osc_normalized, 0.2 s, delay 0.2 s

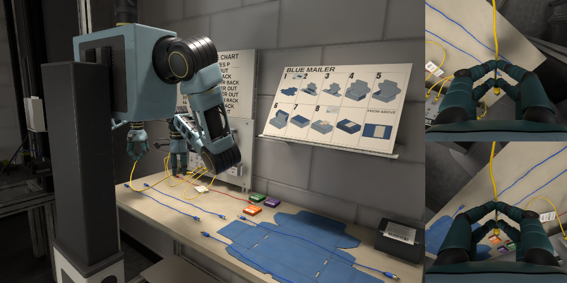R 270 29 190, 2 -2 -100, 61 79 0, 0, tips 19 -7 130, 19 6 129, -19 8 130, -19 -8 130. L 281 314 190, 3 2 -100, -57 82 0, 0, tips 19 7 130, 19 -6 130, -19 -8 130, -19 8 130. Base. Camera -396 -693 520, 75 63 -21, 64 -76 2

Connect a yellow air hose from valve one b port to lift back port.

[-0.002, 0.000, 0.001, 0.000, 0.000, 0.000, 1.00, 0.000, 0.000, 0.000, 0.000, 0.000, 0.000, 0.000, 0.000, 0.000, 0.000, 0.000, 0.000, -0.002, 0.000, 0.001, 0.000, 0.000, 0.000, 1.00, 0.000, 0.000, 0.000, 0.000, 0.000, 0.000, 0.000, 0.000, 0.000, 0.000, 0.000, 0.000, 0.049, -0.016, 0.000]
